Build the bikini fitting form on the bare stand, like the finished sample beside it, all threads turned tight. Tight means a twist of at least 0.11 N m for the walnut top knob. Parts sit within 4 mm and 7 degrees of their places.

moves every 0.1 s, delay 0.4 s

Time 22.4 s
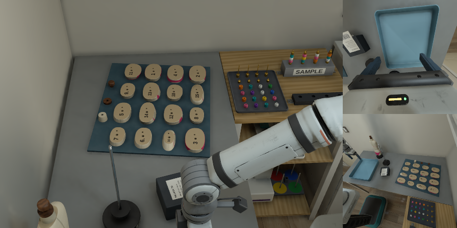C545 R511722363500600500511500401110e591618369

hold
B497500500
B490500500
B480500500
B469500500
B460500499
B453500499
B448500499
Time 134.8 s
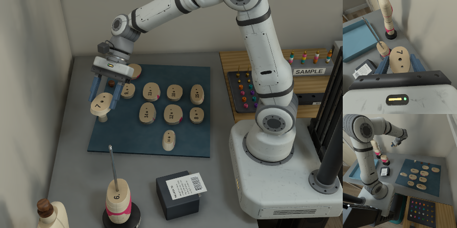C545 R446705461470570436408495538059e542620475

R510506450500494500500
R506509462
R503511475
R501511484
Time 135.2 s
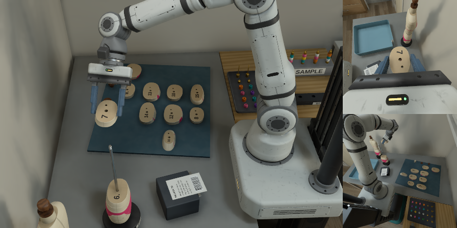C545 R454694437491573432400493505059e545618468

R500507492
hold
hold
hold
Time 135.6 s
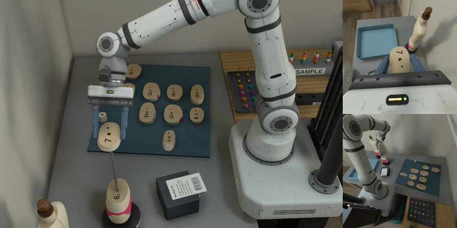C545 R457697420495573432400493500059e546618464

R501501500
R502503500
R502506500
R501510500
R500511500
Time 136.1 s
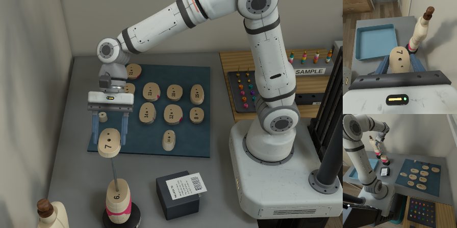C545 R457699418495573432400493500059e545618463

R500512500499500499500
R500513500496500496500
R500518501493500493500
R500523501494500494500
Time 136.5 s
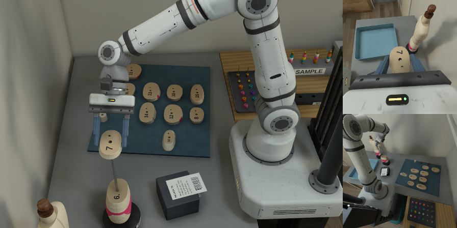C545 R458701418495573432400493500059e544618463

R500527501
R501533500
R500539500
R500543501
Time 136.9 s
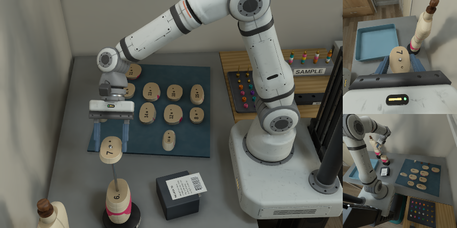C545 R457707418498570428400498501059e539620463

R500543501
R500543501501500500500
R500542501
R500543501
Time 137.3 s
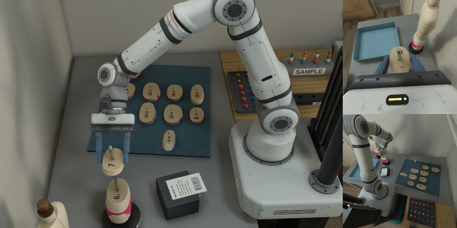C545 R457720418499568426400500501059e531624463

R500541501
R500529501
R500515501
hold
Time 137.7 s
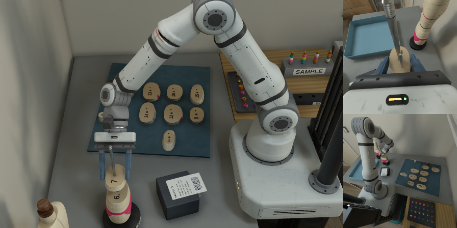C545 R457738418500568427400500500059e520630463

hold
hold
R500501501501500500514
hold
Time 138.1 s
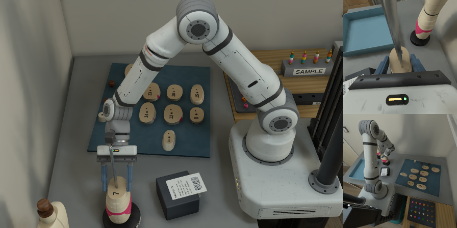C545 R457750418500568427400500501059e512635463

R500500501
R500499500500500500500
hold
hold
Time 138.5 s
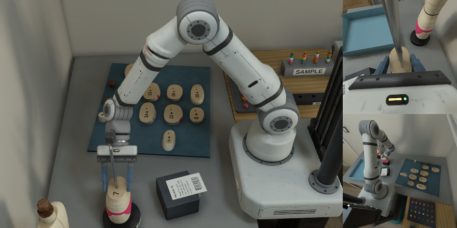C545 R457750418500568427400500501064e512635463

hold
R500493510
R501485522
R503478540
R507476552499502500495
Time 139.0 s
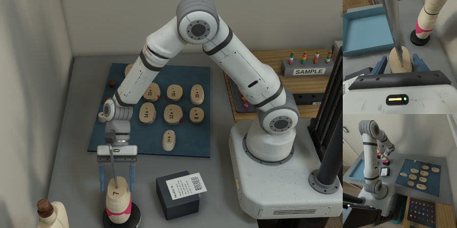C545 R457750418500568427400500501073e512635463

R514483560499504500500
R521493562499505500500
R527503561498506500500
R531509560498506500500
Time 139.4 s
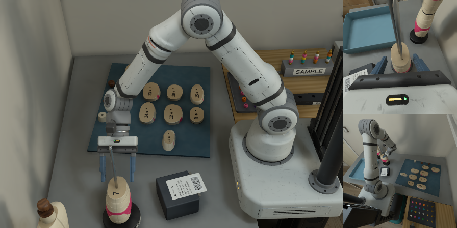C545 R458745427499568427400500501073e516633467

R534513559499505500500
R535514558500504500500
R536516557
R537518556500501499500
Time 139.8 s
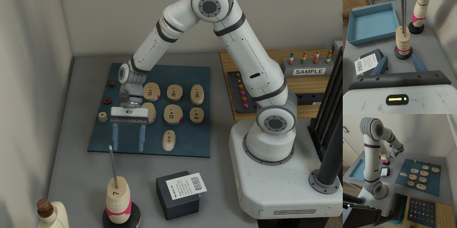C545 R465741451494567426400500508068e523629480

R538519555
R539520555
R540521554501499500500
R540522554501498500500
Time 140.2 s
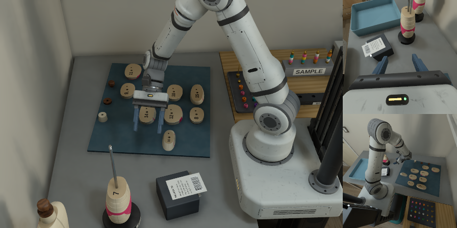C545 R479746475489566425401499514068e528630493

R540523553502497499500
R541524552502497499500
R541525550502496500500
R540526548502496500500
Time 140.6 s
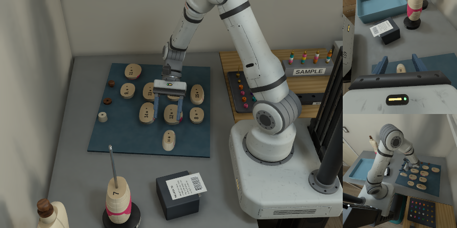C545 R494754498489566425401500514068e532635509

R532528540502496499500
R524529529501497499500
R513526516
R506520507501499500500
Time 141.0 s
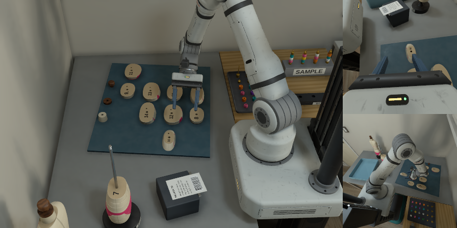C545 R511763519492567426401500511068e538643525

R502511502
hold
R500501500
hold
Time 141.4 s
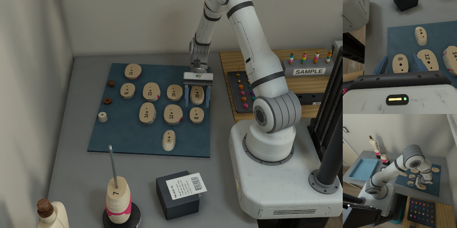C545 R521774532495568426400500507068e541652537

R500501499
R500507499
R499513499
R499517499
R499517499
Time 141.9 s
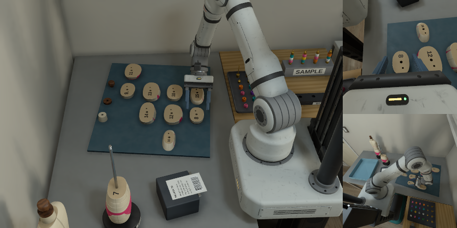C545 R521777532495568427400500506068e541654538

R500515500
R500511500
R500506500
R500502500500501500500
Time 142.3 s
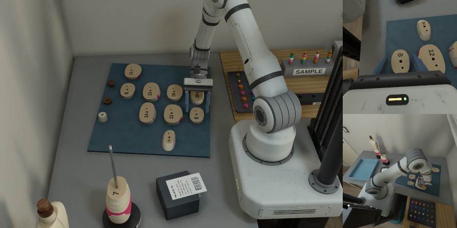C545 R521782532495568427400500506068e540657540

hold
R500500500500500500476
hold
hold
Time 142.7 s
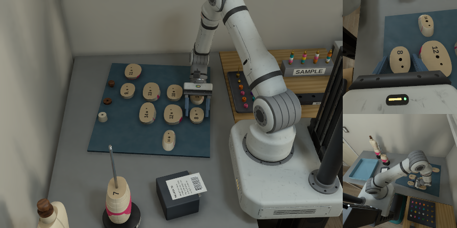C545 R521787532495568427400500506068e539661542

hold
hold
hold
hold
